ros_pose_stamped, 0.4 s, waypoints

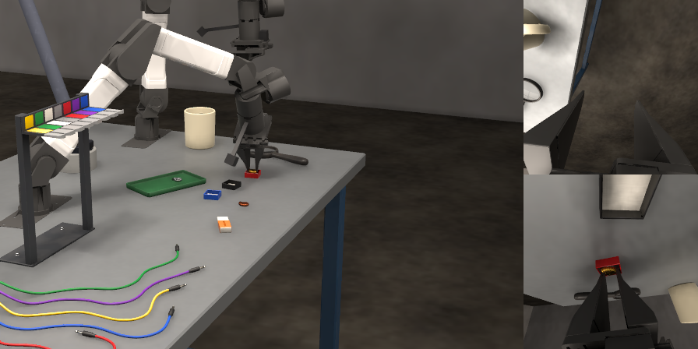R 421 58 23, -3 52 -85, -100 -5 0, 17. L 259 465 163, 5 4 -100, -4 100 3, 75. Camera 935 -1809 616, -24 92 -30, 97 26 1
right_pose: {position: {x: 0.4208, y: 0.0578, z: 0.0233}, orientation: {x: -0.698, y: 0.664, z: 0.196, w: 0.185}}
right_gripper: {position: 0.0170}
left_pose: {position: {x: 0.2588, y: 0.4652, z: 0.1633}, orientation: {x: -0.018, y: 0.999, z: 0.018, w: 0.026}}
left_gripper: {position: 0.0750}

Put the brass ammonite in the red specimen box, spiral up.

right_pose: {position: {x: 0.4214, y: 0.0579, z: 0.0202}, orientation: {x: -0.698, y: 0.663, z: 0.196, w: 0.185}}
right_gripper: {position: 0.0126}
left_pose: {position: {x: 0.2587, y: 0.4653, z: 0.1632}, orientation: {x: -0.019, y: 0.999, z: 0.018, w: 0.026}}
